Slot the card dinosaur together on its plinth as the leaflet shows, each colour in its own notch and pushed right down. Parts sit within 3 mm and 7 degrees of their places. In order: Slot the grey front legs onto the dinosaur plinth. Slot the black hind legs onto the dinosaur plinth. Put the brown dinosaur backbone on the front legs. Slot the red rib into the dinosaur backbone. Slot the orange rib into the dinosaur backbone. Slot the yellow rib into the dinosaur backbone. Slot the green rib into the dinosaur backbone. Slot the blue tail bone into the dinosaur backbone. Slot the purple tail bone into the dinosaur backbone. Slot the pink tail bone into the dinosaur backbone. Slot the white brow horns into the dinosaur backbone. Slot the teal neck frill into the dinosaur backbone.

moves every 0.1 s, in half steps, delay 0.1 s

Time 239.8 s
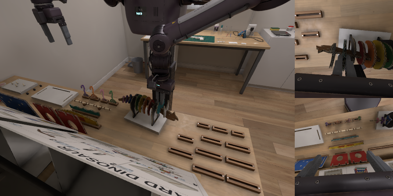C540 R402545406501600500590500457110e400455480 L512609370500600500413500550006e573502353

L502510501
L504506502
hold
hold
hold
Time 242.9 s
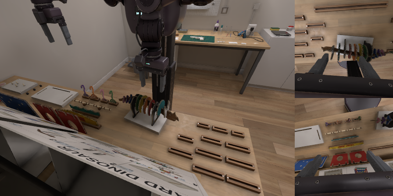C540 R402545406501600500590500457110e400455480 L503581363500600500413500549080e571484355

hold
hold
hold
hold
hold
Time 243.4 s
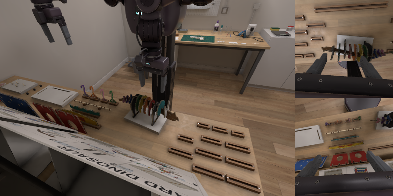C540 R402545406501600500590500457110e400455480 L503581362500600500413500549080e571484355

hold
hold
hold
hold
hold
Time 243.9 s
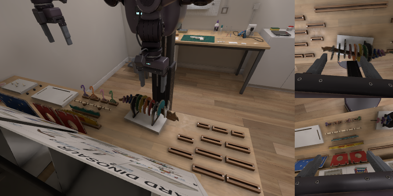C540 R402545406501600500590500457110e400455480 L503581362500600500413500549080e571484355

done
